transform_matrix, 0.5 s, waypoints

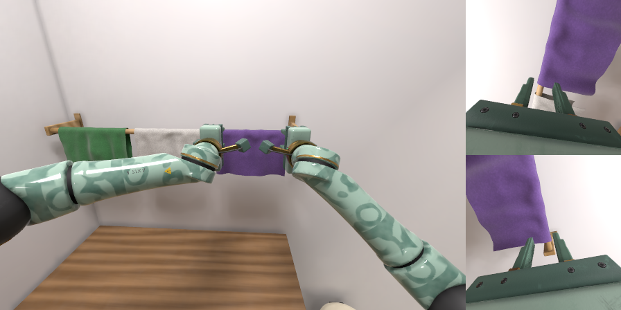R 719 -154 528, 100 3 -2, 2 1 100, 38. L 726 35 533, 99 -15 -1, -1 -1 -100, 38. Base. Head 0 20. Camera 164 0 685, 94 0 -35, 0 -100 0
right matrix: -0.033 0.018 0.999 0.719 0.999 0.007 0.033 -0.154 -0.006 1.000 -0.019 0.528; gripper: 0.038
left matrix: -0.154 -0.010 0.988 0.726 -0.988 -0.010 -0.154 0.035 0.011 -1.000 -0.009 0.533; gripper: 0.038
base: 0.000 0.000 0.000
head: -0.001 0.352

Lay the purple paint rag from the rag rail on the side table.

right matrix: -0.033 0.015 0.999 0.768 0.999 0.007 0.033 -0.156 -0.006 1.000 -0.015 0.529
left matrix: -0.155 -0.004 0.988 0.786 -0.988 -0.008 -0.155 0.031 0.008 -1.000 -0.002 0.528
head: -0.002 0.352
